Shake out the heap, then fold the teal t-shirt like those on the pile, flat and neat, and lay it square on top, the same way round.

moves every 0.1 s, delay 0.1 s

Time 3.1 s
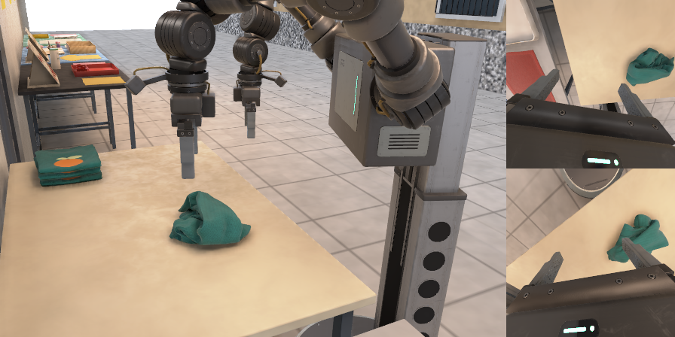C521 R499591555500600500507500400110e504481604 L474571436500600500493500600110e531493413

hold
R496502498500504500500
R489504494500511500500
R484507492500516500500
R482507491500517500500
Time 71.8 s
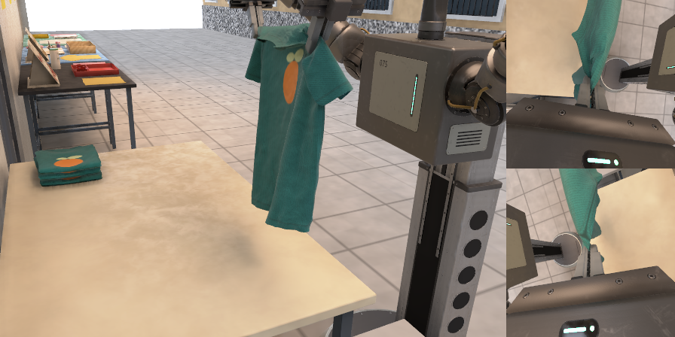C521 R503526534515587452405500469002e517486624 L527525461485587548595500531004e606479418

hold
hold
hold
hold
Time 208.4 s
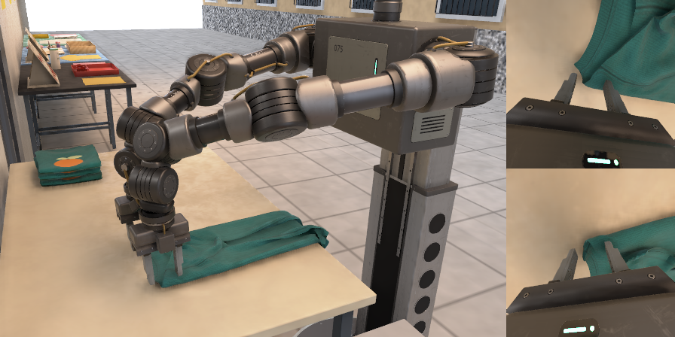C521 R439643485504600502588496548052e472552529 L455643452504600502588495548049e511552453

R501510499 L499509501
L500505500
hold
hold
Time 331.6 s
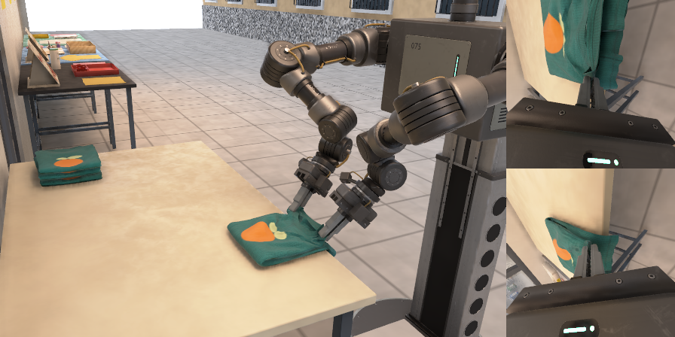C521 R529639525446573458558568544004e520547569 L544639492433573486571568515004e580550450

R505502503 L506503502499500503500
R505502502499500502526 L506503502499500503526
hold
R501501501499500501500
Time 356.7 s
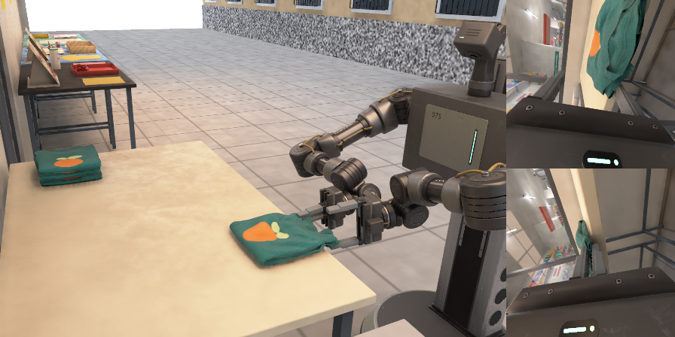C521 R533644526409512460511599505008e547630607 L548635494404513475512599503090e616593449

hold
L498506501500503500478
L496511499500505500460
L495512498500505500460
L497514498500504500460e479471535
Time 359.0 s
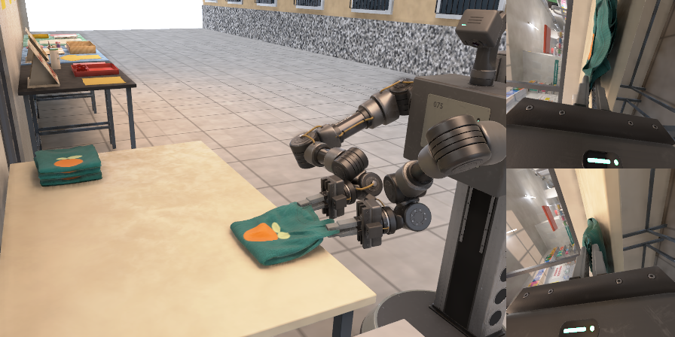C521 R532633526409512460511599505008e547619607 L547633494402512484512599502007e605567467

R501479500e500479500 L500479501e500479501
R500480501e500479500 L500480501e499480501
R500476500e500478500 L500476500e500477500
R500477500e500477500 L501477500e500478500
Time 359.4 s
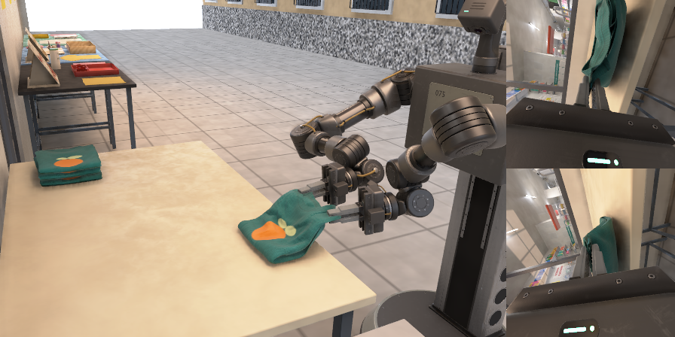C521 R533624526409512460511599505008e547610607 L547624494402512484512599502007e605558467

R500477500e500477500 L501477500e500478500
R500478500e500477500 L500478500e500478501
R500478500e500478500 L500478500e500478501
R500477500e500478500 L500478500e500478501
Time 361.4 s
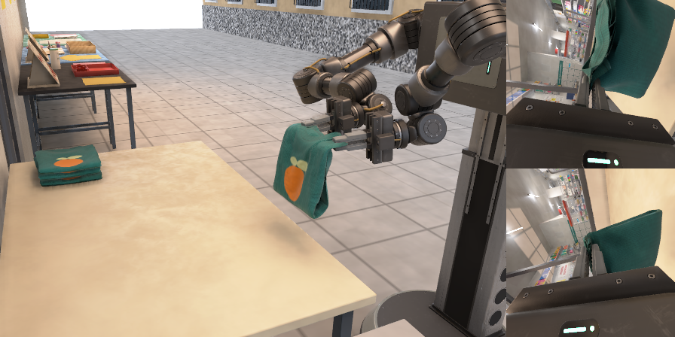C521 R533578526409512460511599505008e547564607 L547578494402512484512599502007e605512467

R500481500e500477499 L500482500e499481502
R501486500e500480499 L500486500e498485503
R501491500e500487499 L500491500e499490501
Re500495500 L500495500e500495500
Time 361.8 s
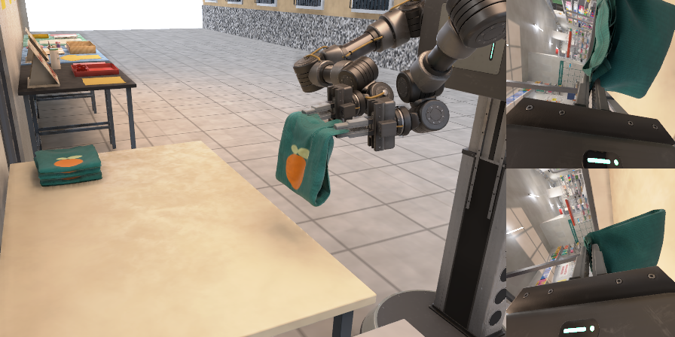C521 R533571526409512460511599505008e547556606 L547571494402512484512599502007e604506468

Le500499498
hold
hold
hold
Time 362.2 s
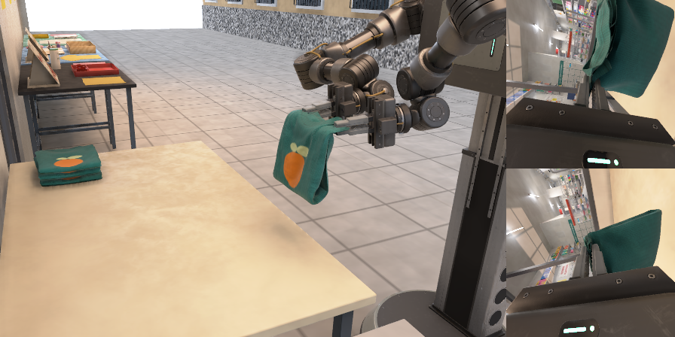C521 R533571526409512460511599505008e547556606 L547571494402512484512599502007e604506468

R500499501
hold
hold
hold
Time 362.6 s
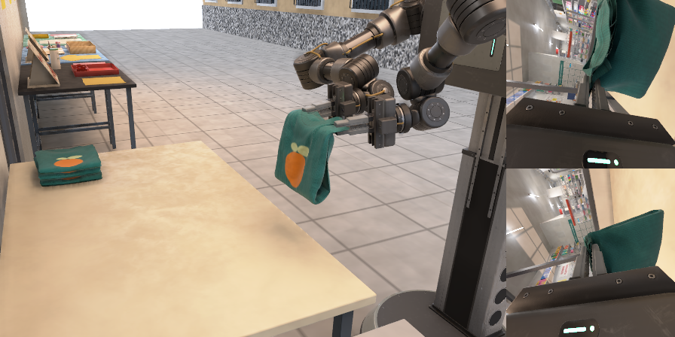C521 R533571526409512460511599505008e547556607 L547571494402512484512599502007e604506468

hold
hold
B501500498
B502500493
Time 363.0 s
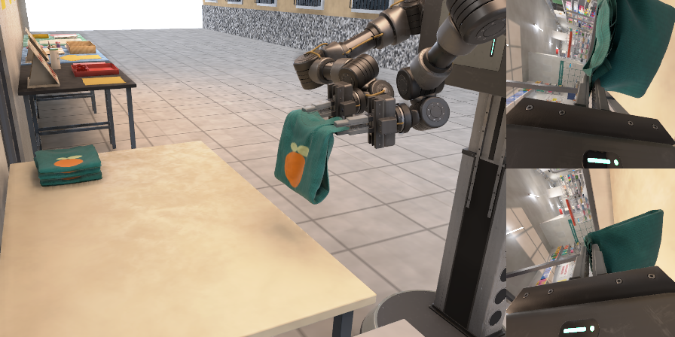C521 R533571526409512460511599505008e547556607 L547571494402512484512599502007e604506468

B504500485
B505500478
B507500471
L499500502 B509500465
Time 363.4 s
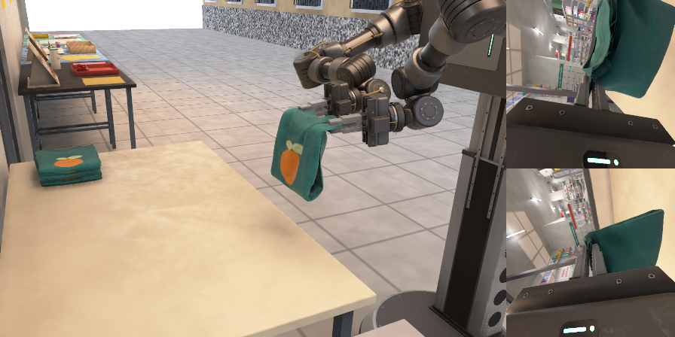C521 R529571532407512464511599505008e547556613 L541571499401512489512599501007e595506471

B511500459
R499500501 B513499453
B514499447
B515499443
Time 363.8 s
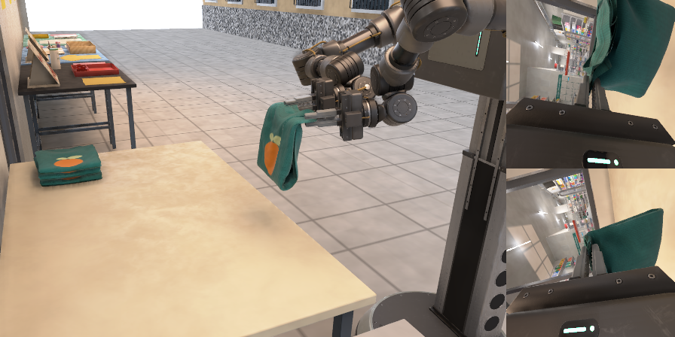C521 R519571549404512477512599503008e548556629 L528571515401512502512599500007e576506481

B516499439
R501499501 L500499501 B518499432
B519499428
B520499424
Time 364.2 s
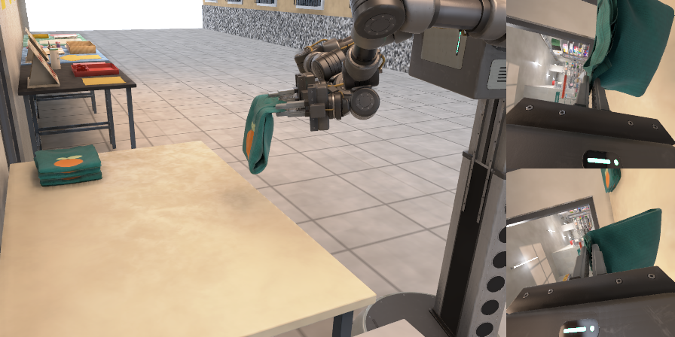C521 R510571577401512495512599501008e554556650 L512571542403512521512599498007e552506500

B521498422
R501499501 B522498418
B522498419
B522498417
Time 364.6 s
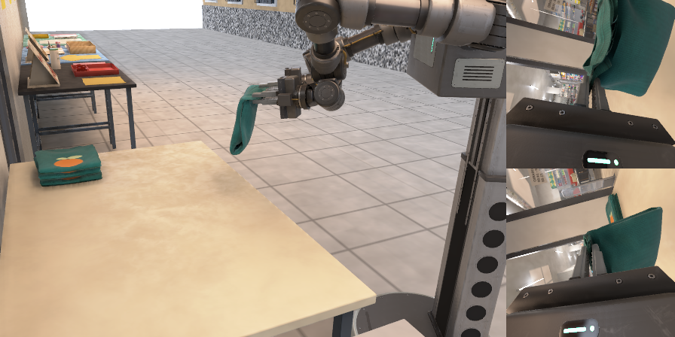C521 R506571613403512519512599498008e566556674 L499571579411512543511599495007e528506529

L501499501 B522498416
B523498415
B523498414
B523498415
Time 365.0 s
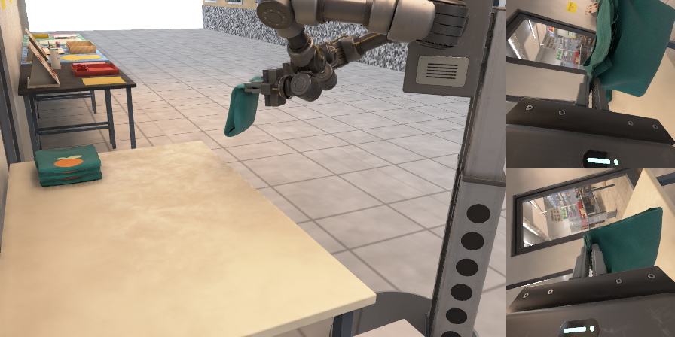C521 R511571651410512543511599495008e585556695 L496570620424512564509599492007e511506564

B522498417
B522498419
B521498422
B520498425
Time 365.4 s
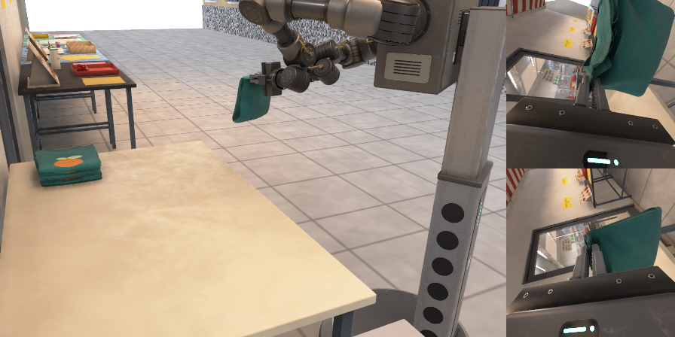C521 R525571687424512564510599492008e607556711 L503571660443512581507599490007e504506601

B519498428
B518498430
B517498435
L500500499 B515498442
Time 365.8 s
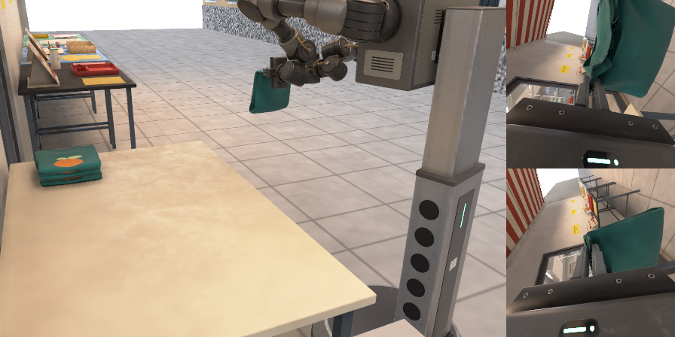C521 R544571713439512578508599490008e629556719 L516571692461512591505599489007e505506633

B515498446
B513499451
R499500499 L500499499 B511499457
B509499463
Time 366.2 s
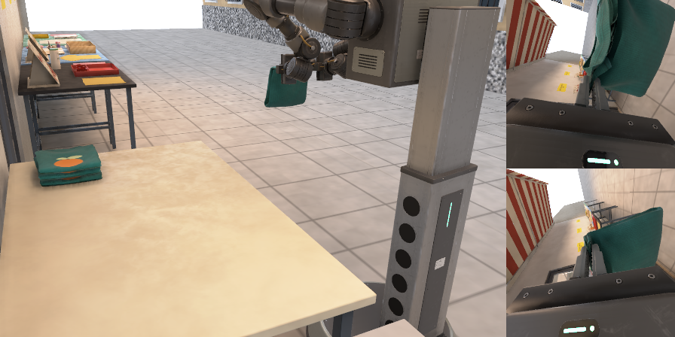C521 R561571730452512587506599489008e645556722 L530571713476512596503599488007e510506656

B508499469
L500499498 B506499475
R499499499 B505499482
R498499499 L498500498 B503499489
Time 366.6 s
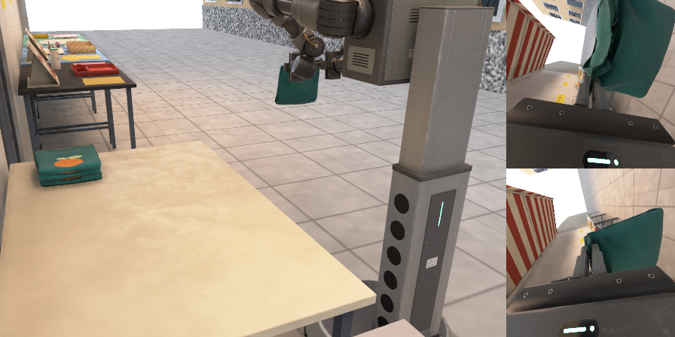C521 R572571738460512591505599489008e653556723 L540571723484512598502599488007e513506667

hold
B502499498
L501499499 B507499499
B512499500
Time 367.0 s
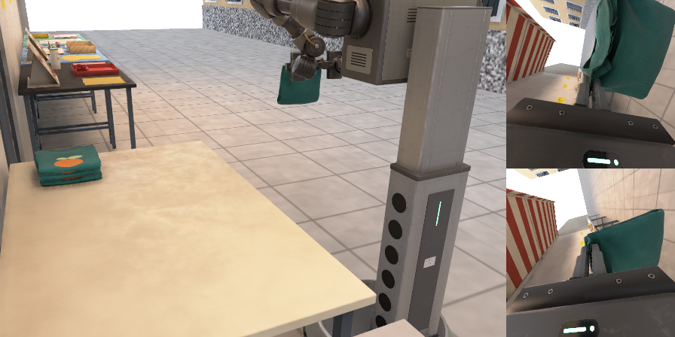C521 R573570739461512591505599489008e654556724 L541570725486512598502599488007e514506670

B517499503
B522499504
B527499506
B532500508
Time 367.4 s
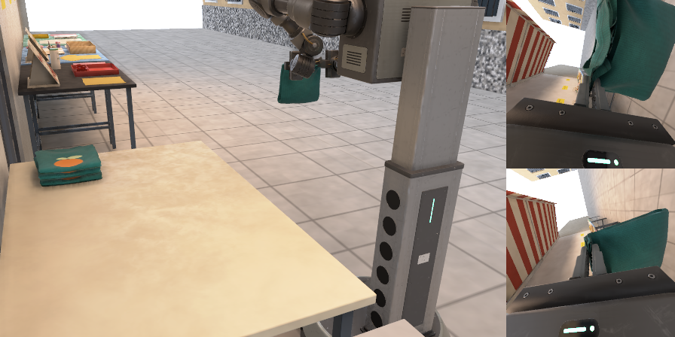C521 R572571747462512592505599489008e651556731 L539571734487512598502599488007e510506679

R500500500 B536500509
B540500509
B545500508
B548501509
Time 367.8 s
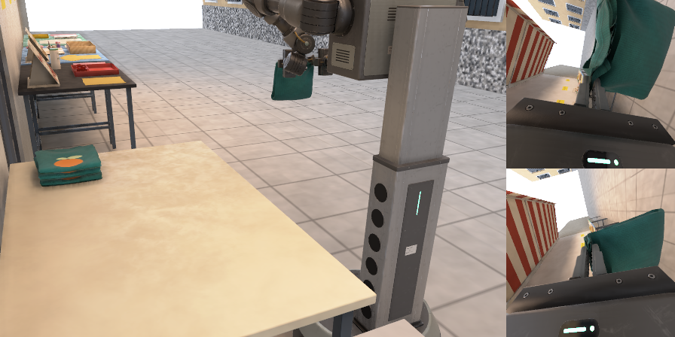C521 R565570761462512592505599489008e644556747 L532570748487512598502599488007e503506694

B552501508
B555501507
B558501505
B561502505
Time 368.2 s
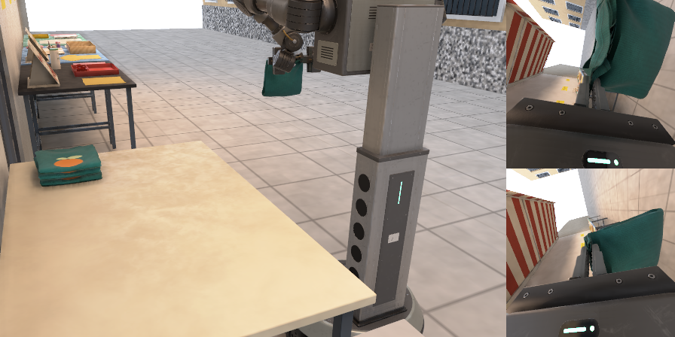C521 R554571782462512592505599489008e633556768 L522571768486512598502599488007e493506715

B565502505
B566502503
B569502500
B572501499
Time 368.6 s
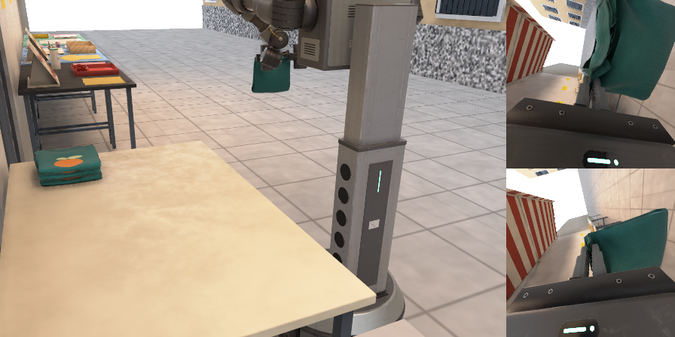C521 R540571807461512591505599489008e619556795 L508571793485512598502599488007e480506739

B573501498
B573501499
B574501500
B575501499
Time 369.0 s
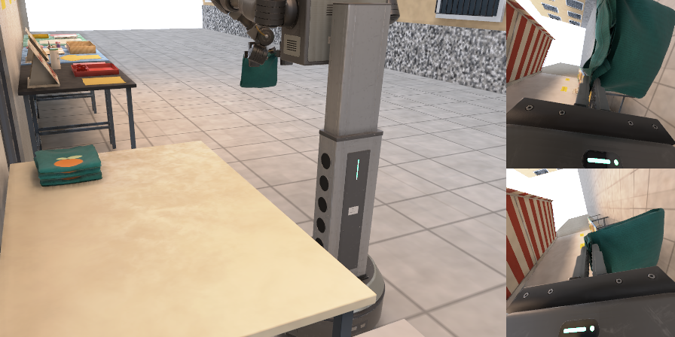C521 R527571835460512591505599489008e605556823 L495571821485512598502599488007e466506767

B576501498
B574501498
B574501498
B574501498
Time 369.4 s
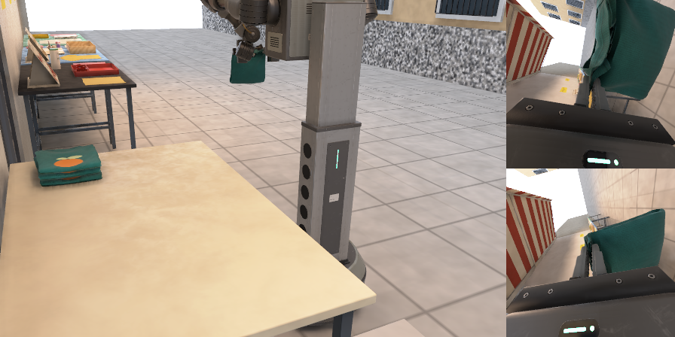C521 R512571864460512591505599489008e591556852 L480571850485512598502599488007e452506796

B573500498
B571500499
B569500500
B568500501
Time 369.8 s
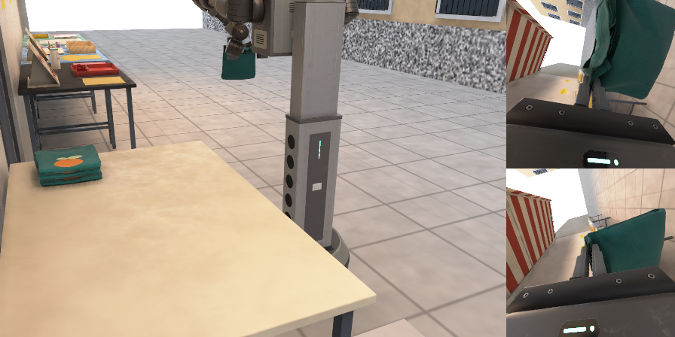C521 R499571892460512591505599489008e578556880 L467571878485512598502599488007e439506824

B565500500
B562500500
B559500500
B556500500
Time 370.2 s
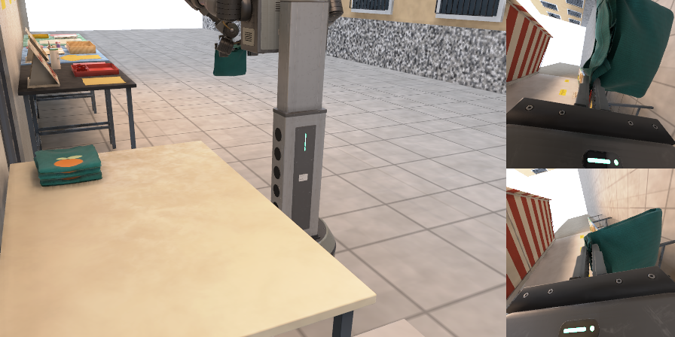C521 R487571917460512591505599489008e566556904 L455571903485512598502599488007e427506848

B552500501
B549500501
B545500500
B541500500
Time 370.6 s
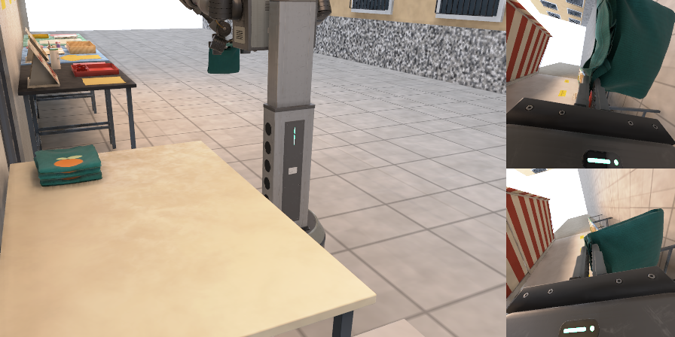C521 R477571937460512591505599489008e557556923 L445571923485512598502599488007e417506867

B536500500
B532500500
B527500500
B523500500
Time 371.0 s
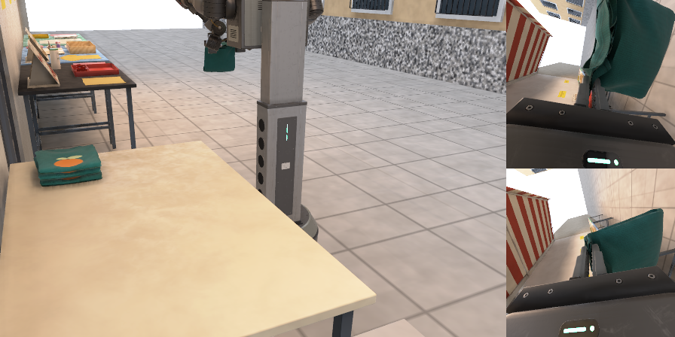C521 R470571950460512591505599489008e551556936 L438571936485512598502599488007e411506880

B518500501
B513500501
B508500501
hold
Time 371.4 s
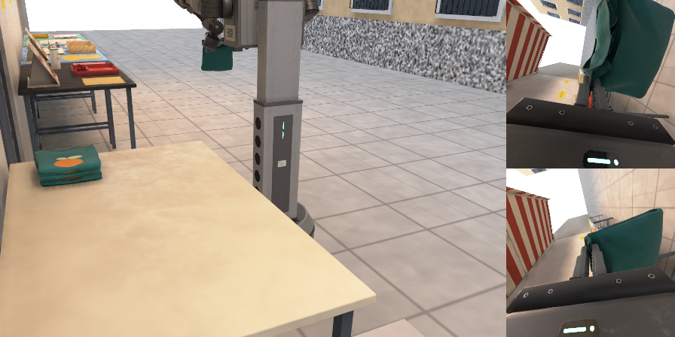C521 R467571957460512591505599489008e548556942 L435571943485512598502599488007e409506886

B501500503
B503501507
B506501513
L498501501 B509501517
